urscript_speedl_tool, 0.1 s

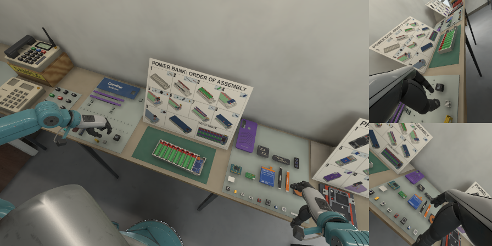R 381 613 76, 0 100 0, 33 0 94, 96, tips 15 -12 123, 21 106 124, 4 106 125. L -309 701 360, 2 100 0, -89 2 -45, 10, tips 15 -29 124, 15 -64 125, 7 -43 74. Base. Camera 1620, 4 86 52, 100 -5 0

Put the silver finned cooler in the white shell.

speedl(in_tool([0.000, 0.000, 0.000, 0.00, 0.00, 0.00]), a=5) # right
rq_move(0) # right
set_thumb([0.000, 0.000, 0.000]) # right
set_index([0.000, 0.000, 0.000]) # right
set_middle([0.000, 0.000, 0.000]) # right
speedl(in_tool([-0.003, 0.002, 0.001, -0.03, -0.02, 0.01]), a=5) # left
rq_move(229) # left
set_thumb([0.000, 0.000, 0.000]) # left
set_index([0.000, 0.000, 0.000]) # left
set_middle([0.000, 0.000, 0.000]) # left
set_base([0.000, 0.000, 0.00])
